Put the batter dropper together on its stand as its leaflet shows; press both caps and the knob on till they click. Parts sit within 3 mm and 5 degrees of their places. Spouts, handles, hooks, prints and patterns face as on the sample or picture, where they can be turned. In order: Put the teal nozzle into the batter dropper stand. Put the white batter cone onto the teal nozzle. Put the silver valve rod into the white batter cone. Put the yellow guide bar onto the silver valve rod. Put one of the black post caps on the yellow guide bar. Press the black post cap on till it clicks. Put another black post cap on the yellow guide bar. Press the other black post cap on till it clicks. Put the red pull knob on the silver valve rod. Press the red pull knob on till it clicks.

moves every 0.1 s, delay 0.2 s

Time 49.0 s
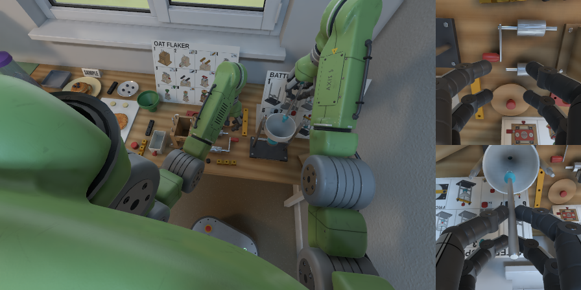C562 R563608357502598521401499513004t519494647i518514647m482507646r482494646e556584277 L511658361500600500401500513035t518526647i518474647m482475647r482526646e477618295 E527562

hold
hold
hold
R500500498
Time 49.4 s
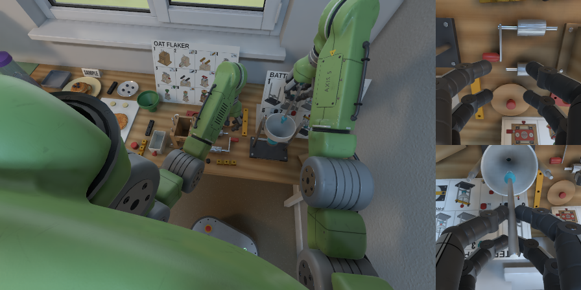C562 R563608357502598520401499513004t519494647i518514647m482507646r482494646e556584276 L511659361500600500401500513035t518526647i518474647m482475647r482526646e477618295 E527562

R501500498
hold
hold
hold
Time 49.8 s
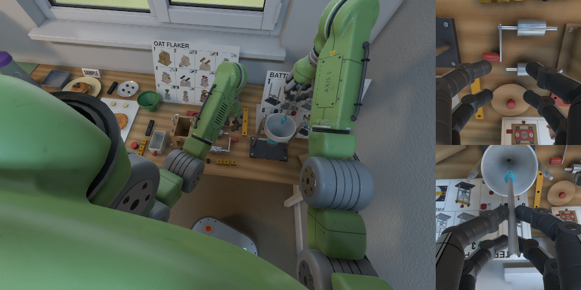C562 R564609357502598520401499513004t519494647i518514647m482507646r482494646e556584276 L511659361500600500401500513035t518526647i518474647m482475647r482526646e477618295 E527562

R499508499
R499517499499500500500
R499524499
R500527500
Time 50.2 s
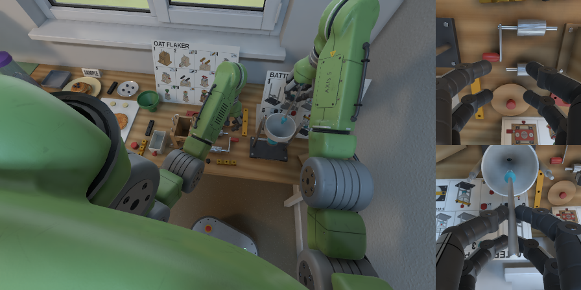C562 R564610357502598521401499513004t519494647i518514647m482507646r482494646e556585276 L511659361500600500401500513035t518526647i518474647m482475647r482526646e477618295 E527562

R500529499
R500528499500500499500
R500526498
R500523498500500500500
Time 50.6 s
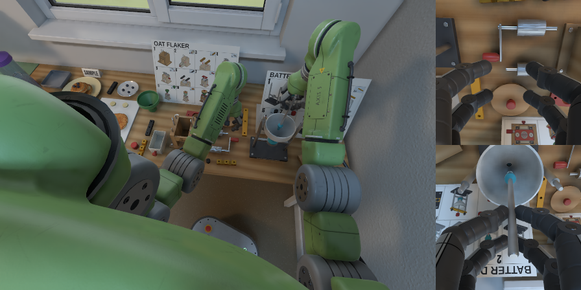C562 R563623357502598519401500513004t519494647i518514647m482507646r482494646e555595275 L511659361500600500401500513035t518526647i518474647m482475647r482526646e477618295 E527562

R500518498
R500513499
R500509499
R500509498
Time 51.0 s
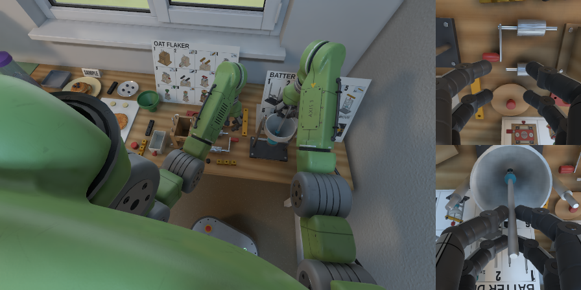C562 R563633357503598519401500513004t519494647i518514647m482507646r482494646e555600274 L511659361500600500401500513035t518526647i518474647m482475647r482526646e477618295 E527562

R500509498
R500509499
R500509499
R500508499
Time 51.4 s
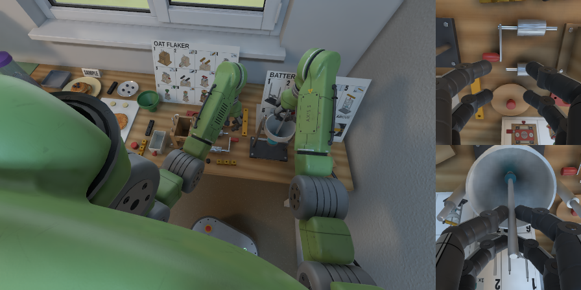C562 R563637357503598519401500513004t519494647i518514647m482507646r482494646e555603273 L511659361500600500401500513035t518526647i518474647m482475647r482526646e477618295 E527562

R500505498
R500501498
hold
hold
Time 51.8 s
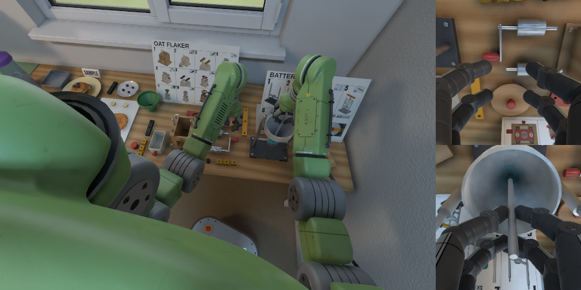C562 R563640357503598519401500513004t519494647i518514647m482507646r482494646e555604272 L511659361500600500401500513035t518526647i518474647m482475647r482526646e477618295 E527562

Rt500503499i500495499m500497499r500503499
Rt500501500i500499500m500499500r500501500
Rt500499500i500501500m500501500r500499500
Rt500498500i500502500m500502500r500498500
R500500499t500498499i500502499m500502499r500498499
Rt500497500i500503500m500503500r500497500
Rt500490500i500508500m500509500r500491500
Rt500489500i500509500m500510501r500489501
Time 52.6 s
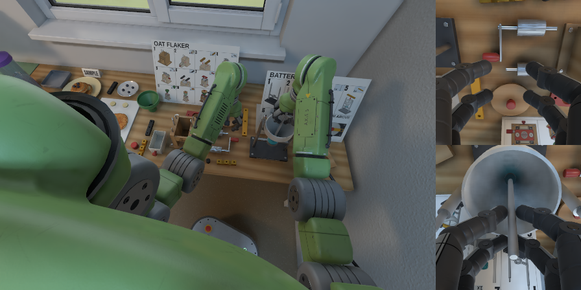C562 R563640357503598519401500513008t519492647i518516647m482509646r482492646e555604273 L511659361500600500401500513035t518526647i518474647m482475647r482526646e477618295 E527562

Ri500505500
Ri500501499
Ri500497500m500502500r500498500
Ri500496500
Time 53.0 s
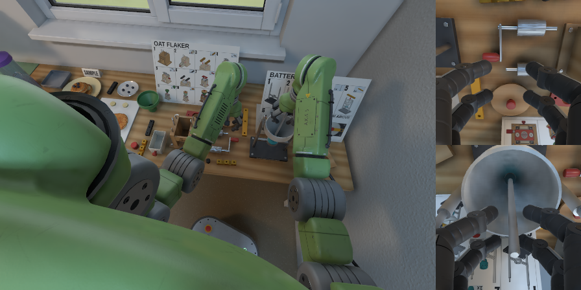C562 R563640357503598519401500513027t519481647i518524647m482518646r482482647e555604273 L511659361500600500401500513035t518526647i518474647m482475647r482526646e477618295 E527562

Rr500499500
hold
hold
R500489499t500495500i500504500m500505500r500495500 L506507504
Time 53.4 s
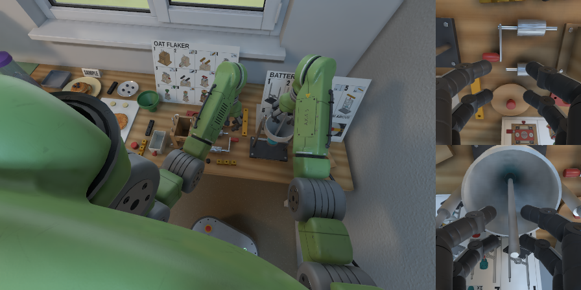C562 R563640357503598519401500513024t519480647i518520647m482520647r482480647e555604272 L511659361500600500401500513035t518526647i518474647m482475647r482526646e477618295 E527562

R500479499 L513515509
R500474499i500504500 L519523515
R501473499 L524530520
R500472499500499500500 L527533522
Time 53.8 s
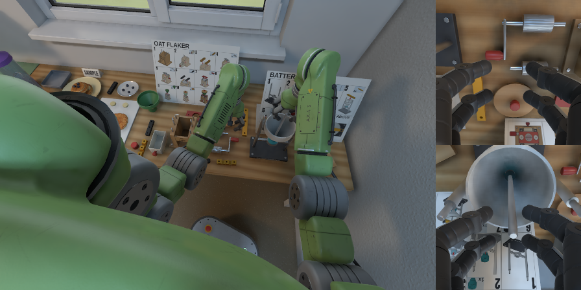C562 R563633357503598519401500513032t519476647i518524647m482524647r482476647e555600274 L516665365500600500401500513035t518526647i518474647m482475647r482526646e480620300 E527562

R501473498500496500500 L527533521501500500500
R505473494500487500500e505471497 L526531519e510500511
R510474490500477500500e504479495 L525527517e518492520
R517483483500471500500e512483490 L520519512e510493512
